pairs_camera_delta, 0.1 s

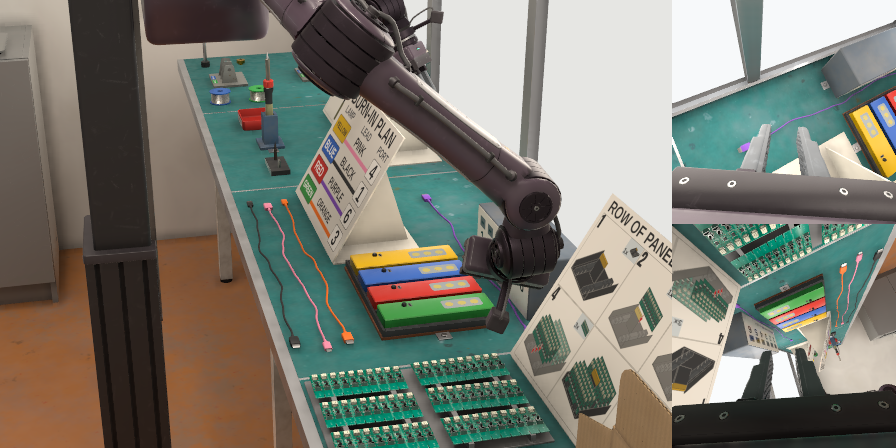R 218 70 1578, -7 19 98, -98 -20 -3, 24. L 192 -242 2222, 47 88 9, -31 27 -91, 28. Base. Camera 917, -1 -91 -41

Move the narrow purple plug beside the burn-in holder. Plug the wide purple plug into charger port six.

R: position x=+11 y=+0 z=+36 rotation rx=-8.8 ry=-4.7 rz=-5.2 | L: position x=+1 y=+11 z=+12 rotation rx=-4.2 ry=-19.9 rz=+2.9 | base forward=+0 left=+0 turn_left=+0.0
